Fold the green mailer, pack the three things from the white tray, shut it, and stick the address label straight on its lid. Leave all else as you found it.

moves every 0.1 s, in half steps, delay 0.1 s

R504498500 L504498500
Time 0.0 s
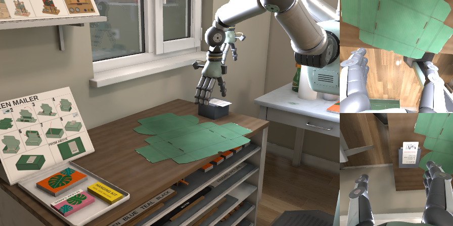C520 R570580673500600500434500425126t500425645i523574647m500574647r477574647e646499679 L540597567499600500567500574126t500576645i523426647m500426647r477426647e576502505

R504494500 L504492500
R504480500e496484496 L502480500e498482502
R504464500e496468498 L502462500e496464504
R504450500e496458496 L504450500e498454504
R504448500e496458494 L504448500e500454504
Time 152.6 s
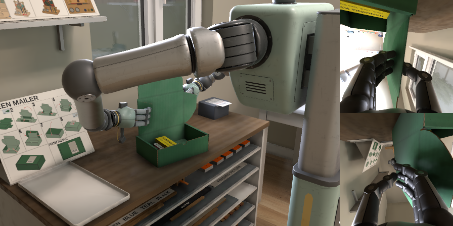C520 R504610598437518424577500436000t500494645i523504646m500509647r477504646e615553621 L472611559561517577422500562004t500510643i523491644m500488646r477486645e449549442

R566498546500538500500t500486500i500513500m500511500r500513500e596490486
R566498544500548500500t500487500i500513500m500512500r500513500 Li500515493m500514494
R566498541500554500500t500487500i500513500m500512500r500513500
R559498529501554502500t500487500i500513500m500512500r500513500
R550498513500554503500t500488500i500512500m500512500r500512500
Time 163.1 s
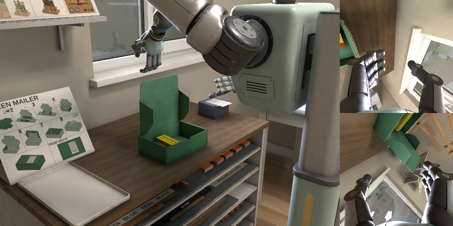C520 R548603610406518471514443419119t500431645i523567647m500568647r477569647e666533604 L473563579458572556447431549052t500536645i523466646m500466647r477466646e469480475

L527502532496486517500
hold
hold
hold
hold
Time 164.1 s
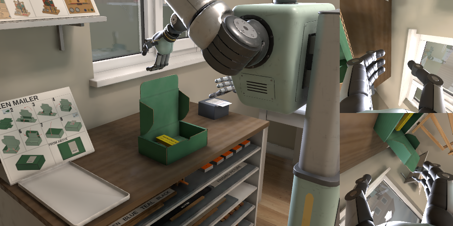C520 R548603610406518471514443419119t500431645i523567646m500567647r477568647e666533604 L477563585447568550450427547052t500536645i523466646m500466647r477466646e483478494

hold
hold
Ri500503500r500502499 L500498497
Rt500498500i500513497m500502500r500511496
Rt500495500i500521492m500505500r500520492
Rt500494500i500527487m500506500r500528487
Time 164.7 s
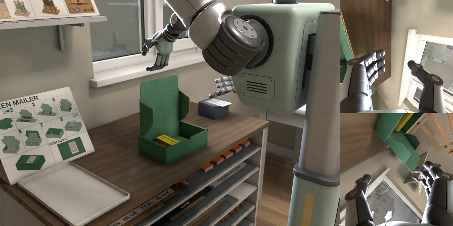C520 R548603610406518471514444419120t500430645i523571646m500568647r477570646e666533604 L477563585447568550450427547052t500536645i523466646m500466647r477466646e483478494

Rr500522488
Ri500513492
Ri500508493r500508494
hold
hold
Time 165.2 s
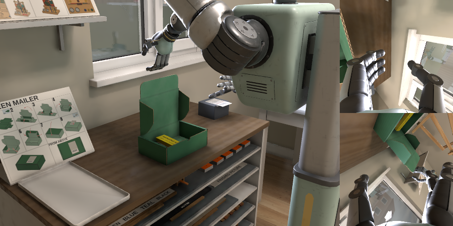C520 R548603610406518471514444419126t500424645i523600631m500574647r477599632e666533604 L477563585447568550450427547052t500536645i523466646m500466647r477466646e483478494

Ri500502498 L513500484502492493500t500504500i500496500m500496500r500496500
Ri500502498 L533506464503482482500t500508500i500493500m500492500r500493500
L551510446501474470500t500511500i500490500m500489500r500490500e500494494
L564514433502466462500t500512500i500488500m500488500r500489500e510480487
Ri500502498 L564516430502460459500r500491500e510480487
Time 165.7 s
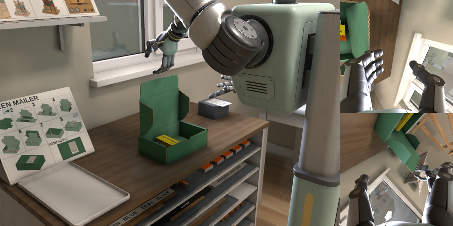C520 R548603610406518471514444419126t500425645i523598634m500574647r477602629e666533604 L484565579450574545436434540064t500541645i523460647m500460647r477460646e483477493

L559520437502458459500t500502500i500499500m500501500r500500501e498496491
L547528447500456463500t500501500i500499500m500500499r500499500e500498497
L535534457499452464500t500504500i500497500m500497500r500497500e503500503
L525536465498450467500t500508500i500493500m500492500r500492500e494512508
L521536472498450470500t500511500i500490500m500489500r500489500
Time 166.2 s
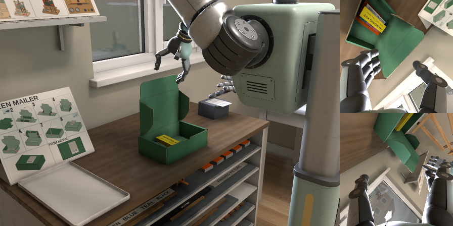C520 R548603610406518471514444419126t500425645i523596635m500574647r477602629e666533604 L497571564464588530409459511076t500548645i523453647m500454646r477454647e484474491

L515540474497450471500t500512500i500489500m500488500r500488500
L512542477497450471500t500512500i500488500m500488500r500488500
L510554478497452471500t500511500i500490500m500490500r500490500
L509570479495452470500t500508500
L501588483494460474500e463570516
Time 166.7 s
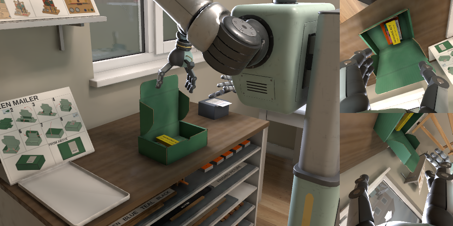C520 R548603610406518471514444419126t500425645i523596635m500574647r477602629e666533604 L503585557482597513408488462109t500564645i523437647m500437647r477436647e476484493

L494604490493472482500t500502500e474574525
L490610495492480488500e476586528
L490614498494484490500e477596525
L490598498495490491500e486580520
L490578498495492494500e494562518
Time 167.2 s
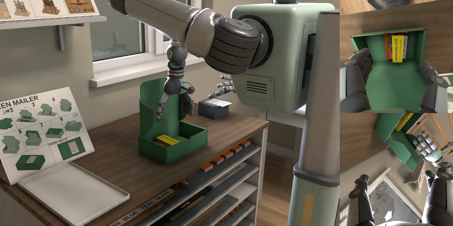C520 R548603610406518471514443419126t500425645i523596635m500574647r477602629e666533604 L501613555497600503421499439116t500568645i523434647m500434647r477433647e468506499

L493548498e499536511
hold
L500500497
hold
hold
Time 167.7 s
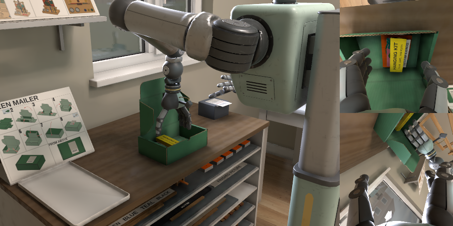C520 R548603610406518471514444419126t500425645i523596635m500574647r477602629e666533604 L500625555499600500423500436116t500568645i523434647m500434647r477433647e467515501

hold
hold
L498498494
hold
hold
hold
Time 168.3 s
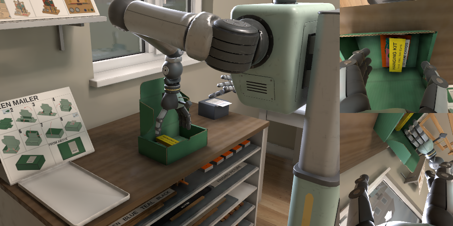C520 R548603610406518471514444419126t500425645i523596635m500574647r477602629e666533604 L500625555499600500423500436116t500568645i523434647m500434647r477433647e467515500

L500524500500498500500
L501550502
L503564500500498497500
L504564502500496497500
L503554500e511538517
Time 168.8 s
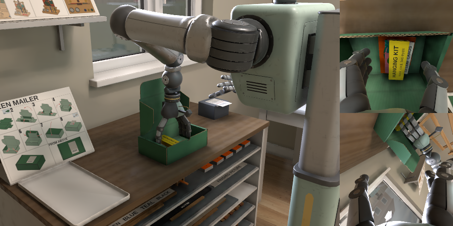C520 R548603610406518471514443419126t500425645i523596635m500574647r477602629e666533604 L500636555501600500424500435116t500568645i523434647m500434647r477433647e467521502

L503540497e508522512
L502532499
L500528497
L500518497
L500504497
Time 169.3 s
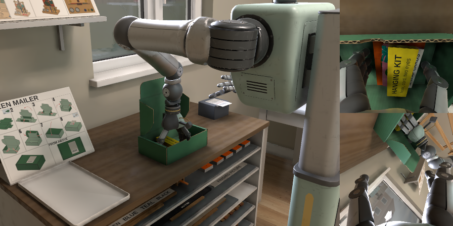C520 R548603610406518471514444419126t500425645i523596635m500574647r477602629e666533604 L500646556501600500425500434116t500568645i523434647m500434647r477433647e469529505

hold
Lt500497500i500501500m500501500r500501500
Lt500498500i500499500m500501500r500499500
Lt500494501i500502500m500502500r500502500
Lt500490502i500505501m500504501r500505501
Lt500486503i500507502m500507502r500507502
Lt500488502i500507502r500507502
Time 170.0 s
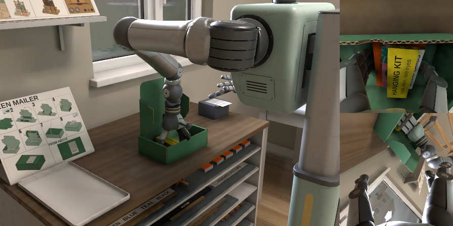C520 R548603610406518471514444419126t500425645i523596635m500574647r477602629e666533604 L500646556501600500425500434108t500562646i523437647m500436647r477435647e469530505

Lt500490501i500505501m500506501
hold
Lt500493500i500503500r500504500
Li500504500m500504500r500505500
Lt500493500i500505500m500505500r500506500
Lt500492500i500506500m500506500
